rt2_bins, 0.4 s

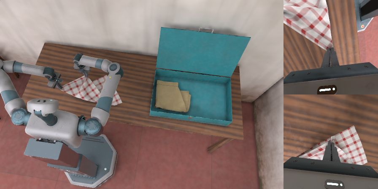R 610 20 949, 3 1 -100, 2 -100 0, 3. L 458 212 949, 2 0 -100, -99 13 -2, 4. Base. Camera -274 -590 2601, 42 5 -91, 14 -99 1

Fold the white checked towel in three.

0 129 113 164 129 124 114 255 142 123 164 127 126 113 242 128 128 128
